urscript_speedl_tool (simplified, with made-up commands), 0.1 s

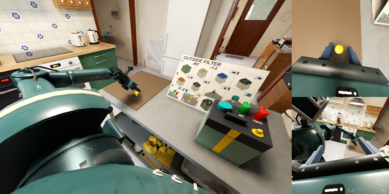R 309 32 24, -89 7 45, 40 -36 84, 110. L -66 394 576, 47 78 41, 66 -1 -75, 46. Base. Head 48 39. Camera 455, 0 63 78, 100 0 0

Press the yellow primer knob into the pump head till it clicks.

right: speedl(in_tool([0.000, 0.000, 0.000, 0.00, 0.00, 0.00]), a=5)
right: rq_move(0)
left: speedl(in_tool([-0.016, -0.003, 0.017, 0.00, 0.00, 0.00]), a=5)
left: rq_move(149)
set_base([0.000, 0.000, 0.00])
set_head([0.00, 0.00])
